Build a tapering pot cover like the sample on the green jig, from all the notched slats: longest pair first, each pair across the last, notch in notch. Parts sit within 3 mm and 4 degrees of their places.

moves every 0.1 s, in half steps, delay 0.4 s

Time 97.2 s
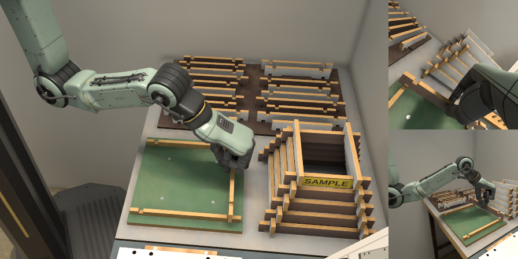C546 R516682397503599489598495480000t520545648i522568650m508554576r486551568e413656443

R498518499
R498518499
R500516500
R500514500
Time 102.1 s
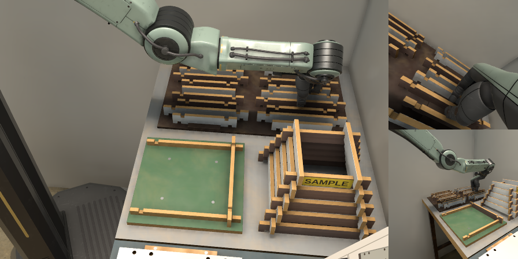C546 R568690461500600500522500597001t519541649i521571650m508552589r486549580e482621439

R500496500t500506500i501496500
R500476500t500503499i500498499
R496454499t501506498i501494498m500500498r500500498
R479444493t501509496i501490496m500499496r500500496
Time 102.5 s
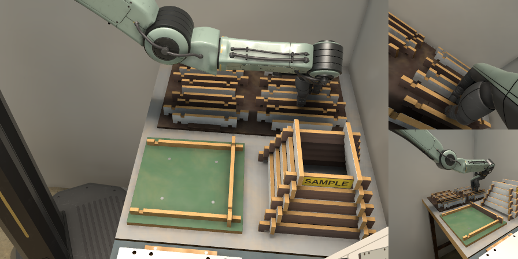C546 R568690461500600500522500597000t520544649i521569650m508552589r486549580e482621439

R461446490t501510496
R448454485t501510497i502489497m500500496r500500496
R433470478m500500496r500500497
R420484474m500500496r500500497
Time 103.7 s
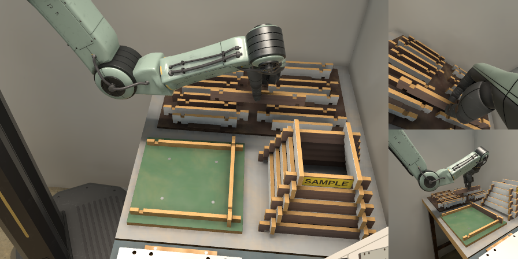C546 R530673448502600500533499594000t520545649i522568650m508552578r486550570e447647437

R407496443502558501500
R414496441502560501500
R417496439499562502500
R418496436499560502500
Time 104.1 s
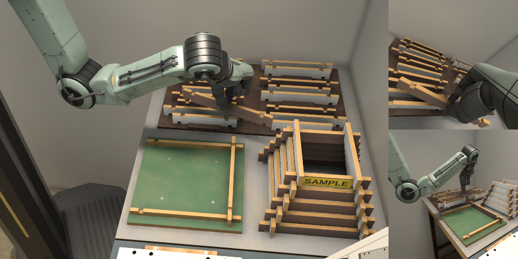C546 R509671437502600501567498574000t520545649i522568650m508553576r486551568e422655440

R417498431500560500500
R416502427498560499500
R415508426497558501500
R419526432499552502500
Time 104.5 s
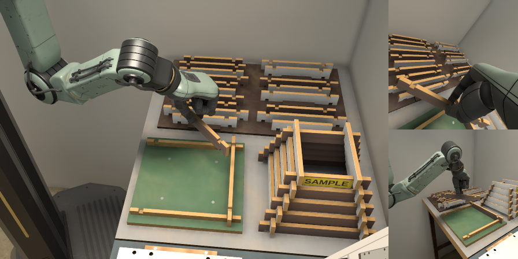C546 R491670423503600502593496537000t520545649i522568650m508554576r486552567e402656450

R429548439497544501500
R452556459497530501500
R480552483497514501500
R495534496497506503500
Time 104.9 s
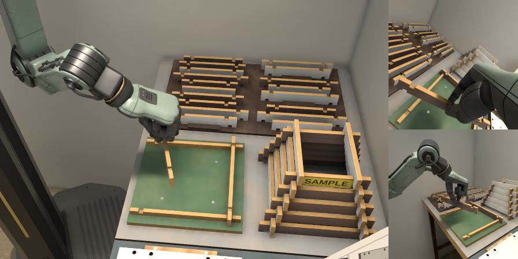C546 R472672407505600501600495494000t520545649i522568650m508554576r486552567e392654465

R500514500
hold
Rt502511497
hold
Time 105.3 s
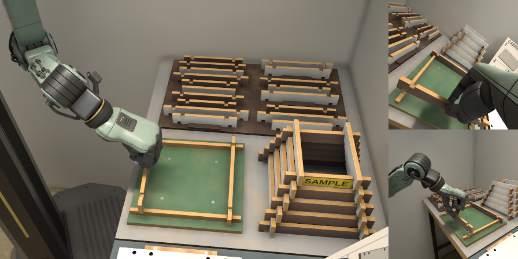C546 R466682402505600500598495479000t520545649i522568650m508554576r486552567e390652473

R500504500499502497500
R500512500499506497500
R499516502501506498500
R499516502
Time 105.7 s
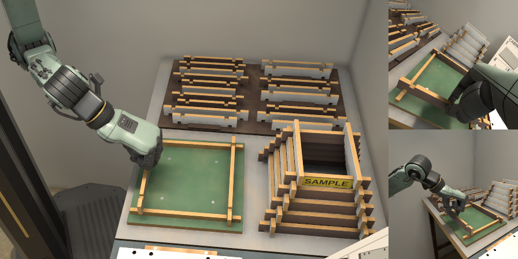C546 R466683402504600499598496479000t520545649i522568650m508554576r486552567e389652473

R500516500
R500516500
R500516500
R500514500
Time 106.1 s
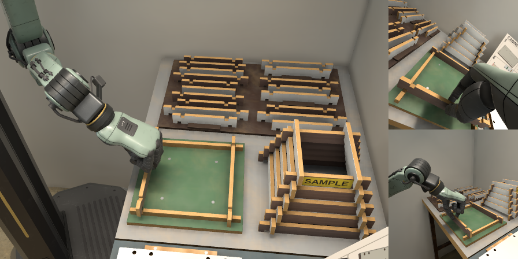C546 R466686402506600499597494476000t520545649i522568650m508554576r486552567e388651475

R500510500
hold
hold
Rt502507498i501493498
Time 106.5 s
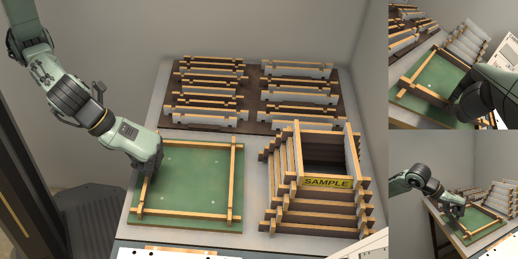C546 R466689402506600499597494476000t520545649i522568650m508554576r486552567e387651476

R502502501t500502500i500498500
Rt500499500i500501500
hold
Rt500500499i500501499
Rt500499500i500501500
Rt500498500i499503500
Ri500503500
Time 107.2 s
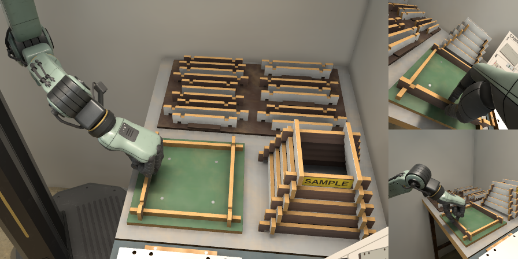C546 R466689402506600499597494476000t519543649i522569651m508554576r486552567e387651476

Ri500501500
R500492500m500500502r500499502e500492500
R500480500m500499506r500499506e500480500
R498468499i499499500m500499505r500499506e500468500
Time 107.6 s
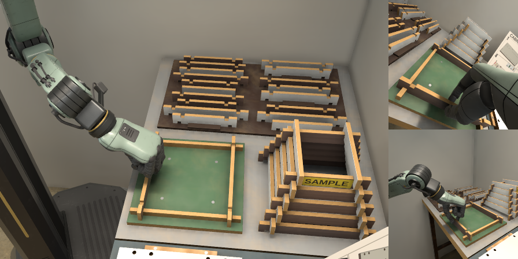C546 R466690402506600499597494476001t519542649i522571650m508554576r486552567e387651476

R498458499m500499508r500499507e502462501
R500448500m500500505r500499506e501460498
R500450500m499501505r500498505e501460496
R500458500m499500503r500499503e501460498
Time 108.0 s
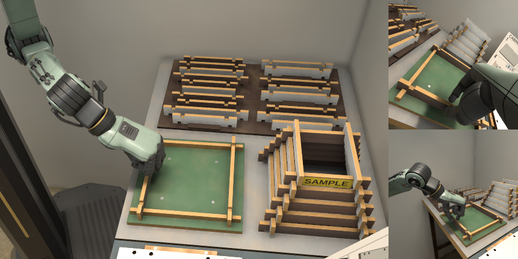C546 R466687402506600499597494476002t519541649i522572650m508553578r486551570e387649476

R500462500m500500503e500460500
R500462500m500500502e500460500
R500460500m500500502e500460500
R500462500e500460500
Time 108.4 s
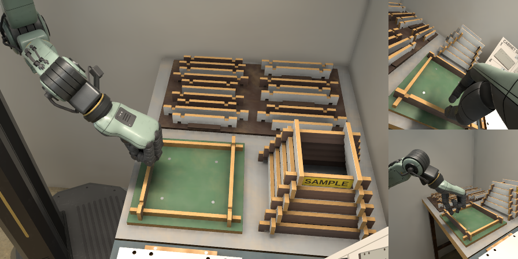C546 R466676402506600499597494476001t519541649i521571650m508553586r486549579e387638476

R500460500e500460500
R500460500e500460500
R500460500e500460500
R500462500e500460500
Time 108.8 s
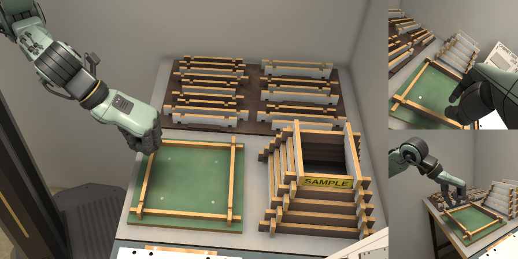C546 R466667402506600499597494476001t519541649i521571650m508552589r486548579e387629476

R500468500e499460502
R500478500e499464502
Re499480502
hold
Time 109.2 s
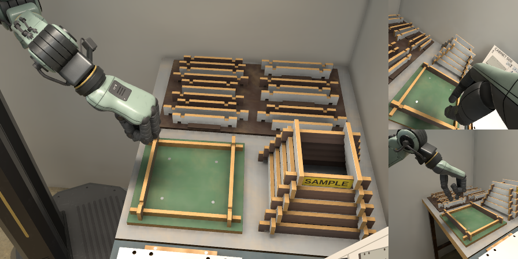C546 R466658402506600499597494476001t519541649i521571650m508552590r486548579e387620476

hold
hold
hold
R522494509498494499500
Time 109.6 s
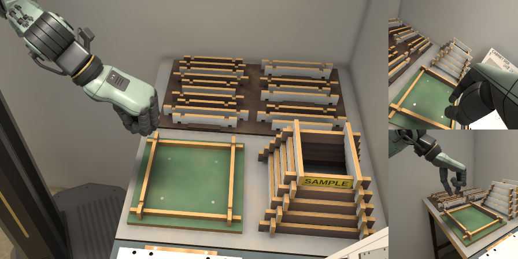C546 R466654402506600499597494476001t519541649i521571650m508552590r486548579e387615476

R546492519497488501500
R563498527495482503500
R576506531493476502500
R587510537494470500500
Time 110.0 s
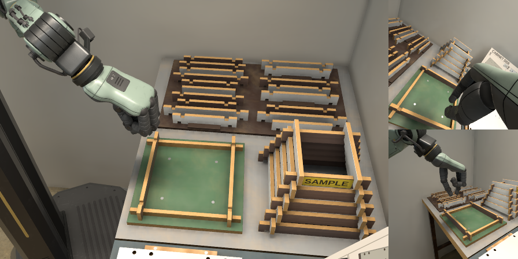C546 R468654403506600499597494478001t519541649i521571650m508552590r486548579e387615475

R595516543492462499500
R605518546488456498500
R610520548486450498500
R612520551486444498500
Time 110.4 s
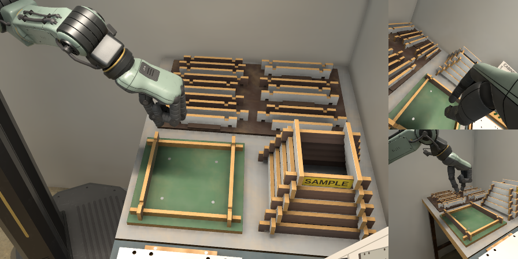C546 R484655410504600495600496496001t519541649i521571650m508552590r486548579e387618462

R610520550487442496500
R610520550488442492500
R608520550489442490500
R608522550489442490500
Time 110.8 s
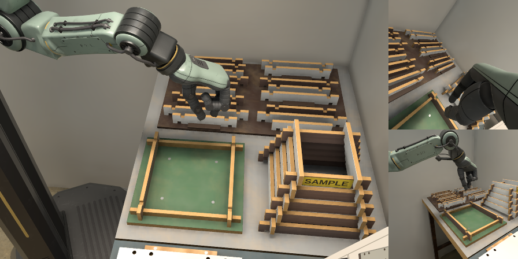C546 R509659420507599486594498534001t519541649i521571650m508552590r486548579e401621449

R608522550491442489500
R603524546493448489500
R590526540493456489500
R581528537495462490500
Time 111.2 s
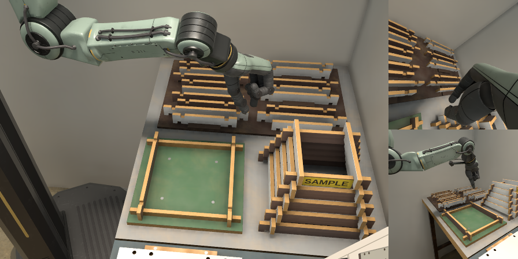C546 R533664432520596481570499571001t519541649i521571650m508552590r486549579e423619442

R566534530497468491500
R550540522499476491500
R541542515500480494500
R534542511499482496500
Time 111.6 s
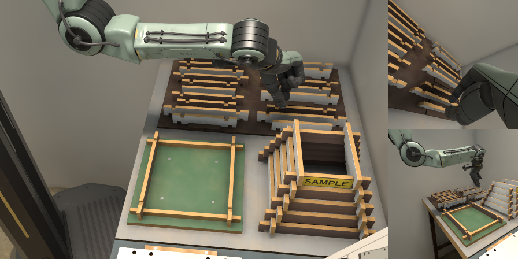C546 R555670442532594485541501591001t519541649i521571650m508552590r486549579e444613439

R519544506499488496500
R506536502499494496500
R500518500
hold
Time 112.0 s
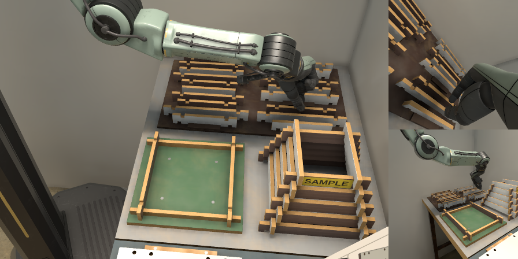C546 R565679446538592489525501597001t519541649i521571650m508552590r486549579e458605437

hold
hold
R499512497
R499522497
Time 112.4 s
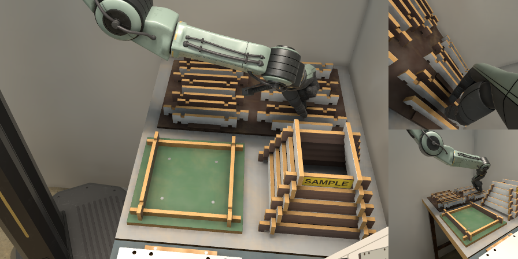C546 R566684447540591490523501597001t519541649i521571650m508552590r486549579e460604437

R498524499
R500520500
R498512499
R500504500500498500500
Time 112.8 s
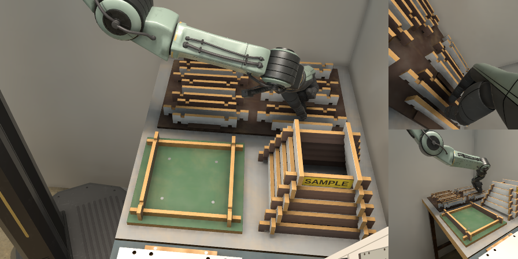C546 R566687447540591490523500597001t519541649i521571650m508552590r486549579e461603437

hold
hold
R500500500t500503500i500497500
R500502500t500507500i501494500
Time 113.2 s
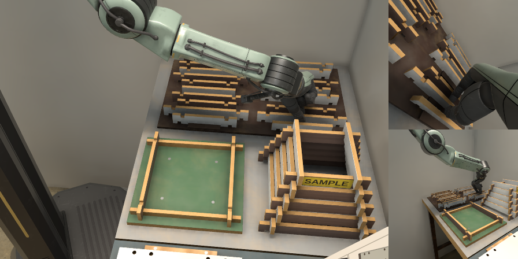C546 R566690447540591490523500597001t519541649i521571650m508552590r486549579e463602436

Ri501494500
R500496500t500503499i500497499
R500476500t501506497i501493497m500500498r500500499
R498456499t502510496i502490496m500500496r500500496
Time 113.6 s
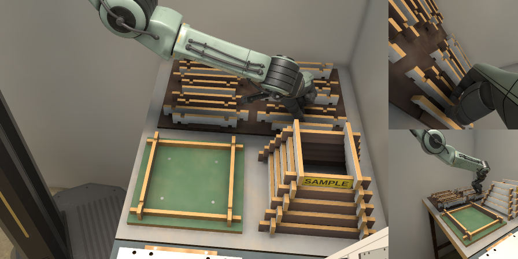C546 R566690447540591491522500598000t519543649i521570651m508552590r486549579e463602436

R484446499t501511496i502489496
R469446498m500500496r500500496
R457452497502500501500m500500496r500500497
R433468493m500500496r500500497
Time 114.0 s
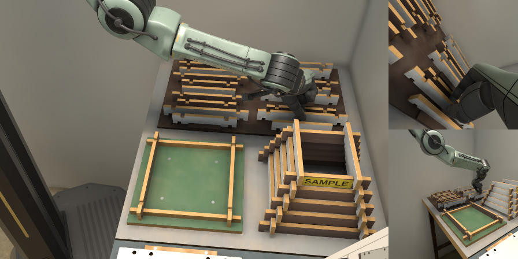C546 R566685447540591491522500598000t519545649i522568650m508552588r486549578e460604437

R410484492502500501500t502510497m500500496r500501497
R396492491
R385496490502498501500m500500496r500501497
R382500487504498501500
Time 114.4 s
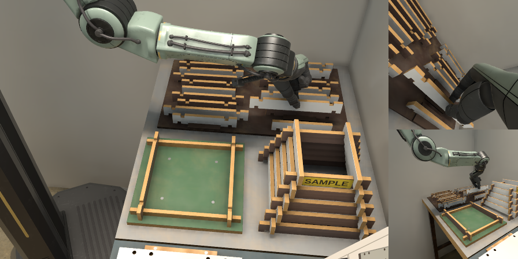C546 R558675446540591491522500598000t519545648i522568650m508553583r486549574e452609438

R384504481m500500497r500501497
R390504469502498501500m500501498
R395502455504498501500
R405502438m500501499r500501499
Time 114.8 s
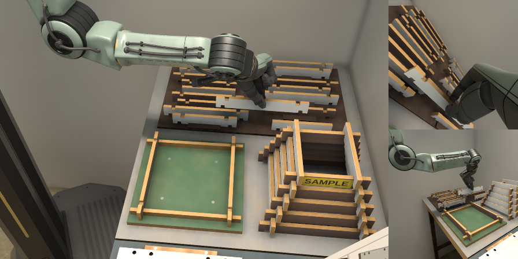C546 R534673444540591493521498598000t519545649i522568650m508553579r486550570e430617441

R414504422501498503500
R431504408501498503500
R447502397502498501500
R460502388501498503500
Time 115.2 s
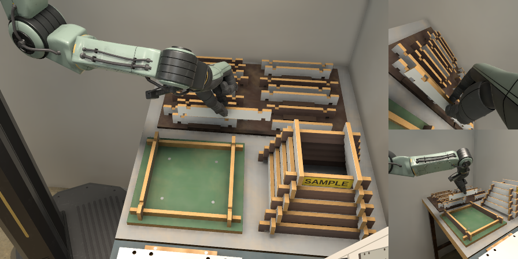C546 R508673433541591496520496598000t520545649i522568650m508554576r486551568e407621446

R472502386501500503500
R477502383501500503500
R477502383
R479504388
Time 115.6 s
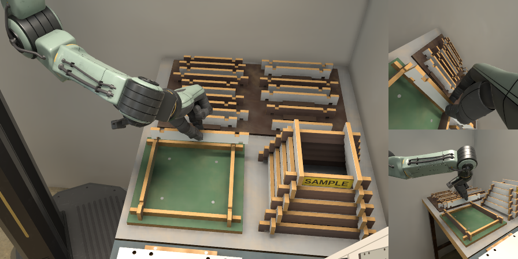C546 R495673411542591498518493598000t520545649i522568650m508554576r486551567e410620442

R481506397501498503500
R485516428
R493526464
R497522489
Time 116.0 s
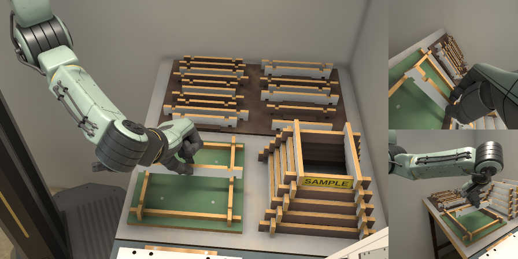C546 R490674386542591500518492598000t520545649i522568650m508554576r486551567e419618427

hold
hold
R500500500
hold
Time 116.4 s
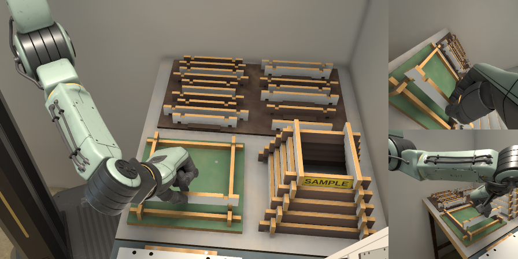C546 R488678376541591501517491598000t520545649i522568650m508554576r486551567e422615418

R502506501497502501500
R502512501
R501516503
R502516501
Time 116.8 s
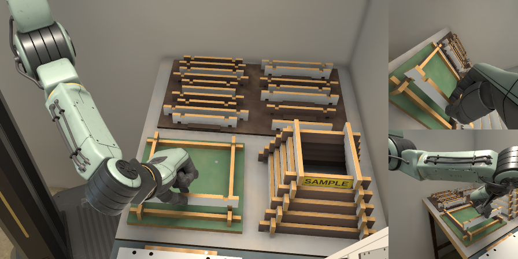C546 R488678376541591501517492598000t520545649i522568650m508554576r486551567e422615418

R500516500
R500516500
R500514500
R500514500
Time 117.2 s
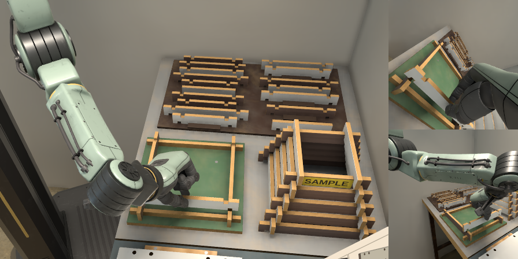C546 R489682376540592499518493598000t520545649i522568650m508554576r486551567e422615418

R500510500
hold
hold
Rt502506498i501494498
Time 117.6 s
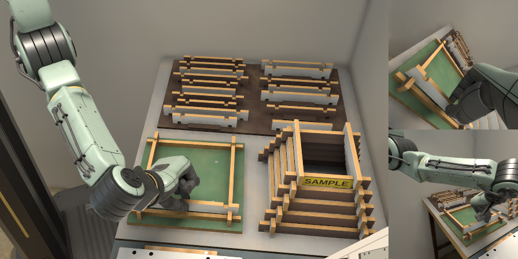C546 R489685376540592499518493598000t520545649i522568650m508554576r486551567e423615418

R500500500t500501500i500499500
Rt500499500i500501500
R499496502
R501478504t500499500
R506458513t500499500i500501500
R523454545501500504500t500498500m500500501r500500501
R543462581499500508500i499502500m500498504r500498505
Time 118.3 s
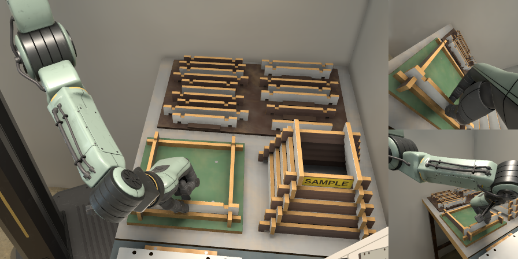C546 R489685376540592499518493598000t519544649i522569651m508554576r486551567e423615417

R555478604498500512500m500499504r500499506
R556492613500502513500m500499508r500499506
R549498615502502513500m500500505r500499506
R540500618502500513500r500499506
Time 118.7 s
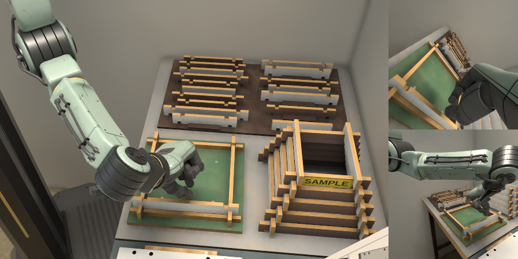C546 R493676385537593499519494598001t519542649i522570650m508553577r486551569e421617425

R526500622502500513500m500500503r500499504
R514500624502502513500
R503502627502502513500m500500503
R493506626503500511500m500500503r500500501
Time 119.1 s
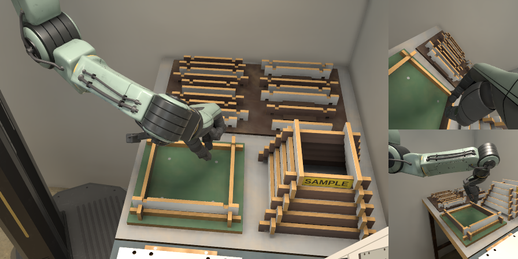C546 R504675411526597497520497598001t519541649i521571650m508552584r486549577e421619435

R488516616501500509500
R486528601501502509500m500500502
R491538566
R496540532504500501500
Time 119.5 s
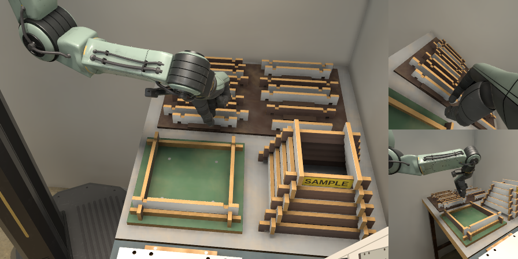C546 R504676439515599497521500598001t519541649i521571650m508552588r486549579e415620443

R498526512504500501500
hold
hold
hold
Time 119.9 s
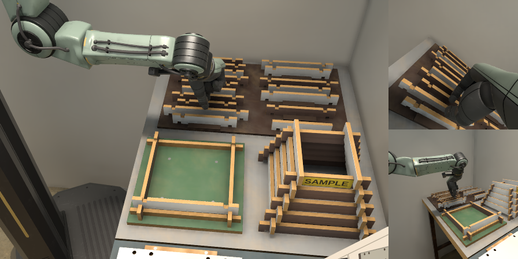C546 R502683454510599497522501597001t519541649i521571650m508552590r486549580e411620446

R500512500
R500524500
R500524500
R500520500
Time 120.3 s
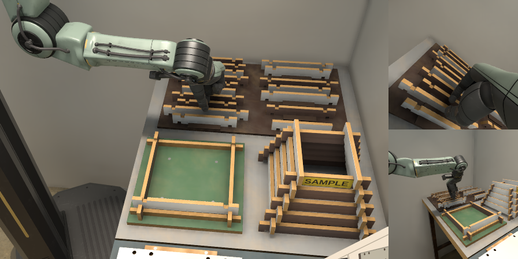C546 R502684454510599498522500597001t519541649i521571650m508552590r486549580e411620446

R500512500
hold
R500500500
hold
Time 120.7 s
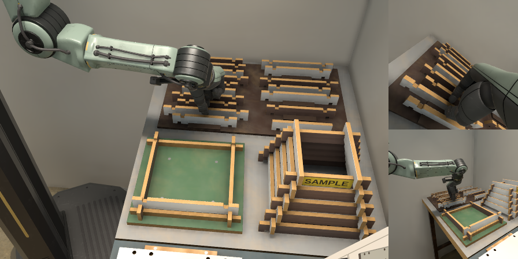C546 R502689454510599498522500597001t519541649i521571650m508552590r486549580e412620446

Rt500502500i500498500
Rt500505500i501494500
R500502500
Rt500501500i500498500
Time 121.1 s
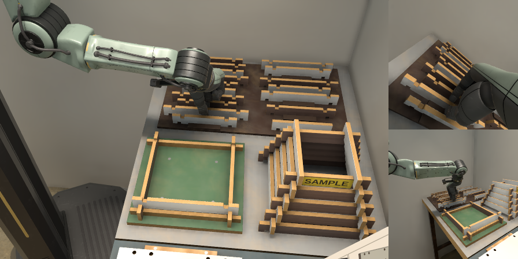C546 R502690454510599498522500597001t519541649i521571650m508552590r486549580e412620446

R500496500t501504499i501495498m500500499r500500499
R500476500t501508497i501491496m500500496r500500496
R499452496t502511496i502489496
R493432477m500500496r500500496
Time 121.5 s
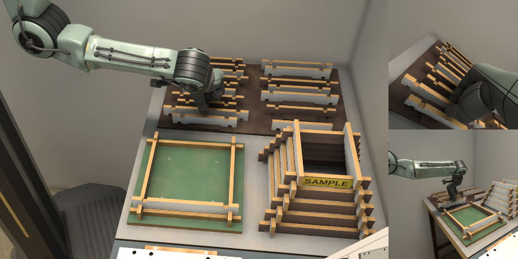C546 R502690454510599498522500597000t519544649i522569651m508552590r486549580e412620446

R485426449502498501500t501510497m500500496r500500497
R478444417504498499500m500500496r500500497
R473470395506498500500m500500496r500501497
R471494388506498502500
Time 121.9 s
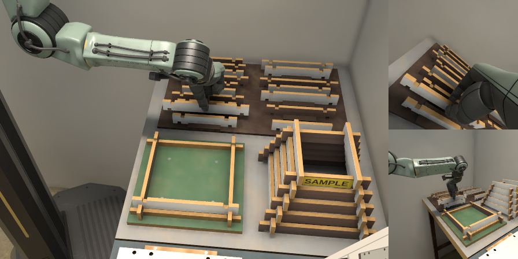C546 R502683453510599498522500597000t519545648i522568650m508552586r486549576e411620446

R476510400504498501500m500500496r500501497
R484528438
R493538475m500500497r500501497
R497526495m500501498r500501497
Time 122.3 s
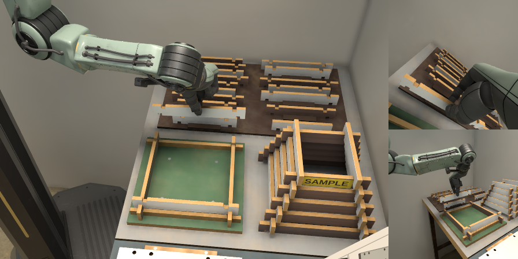C546 R496672431512599502521495598000t519545648i522568650m508553581r486550572e414620442

hold
R500500500
hold
R500502500
